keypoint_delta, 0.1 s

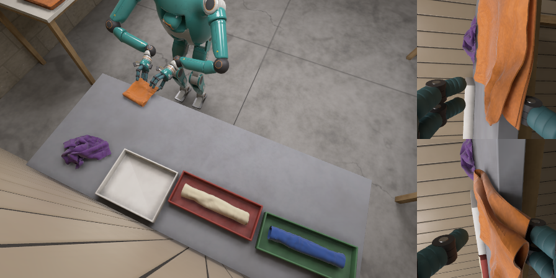R -409 1096 895, -22 12 -97, 8 99 11, 37, tips 0 -27 145, 12 27 146, -12 27 146. L -310 1096 845, -60 14 -79, 6 99 13, 40, tips 0 28 145, 12 -28 147, -12 -29 146. Base. Camera 1116, 2 91 42, 100 -2 0

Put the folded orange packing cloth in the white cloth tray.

R501503501500505500499495499t500504500i500495500m500496500 L501502501499492498500512500t500497500i500504500m500510500 B500500500
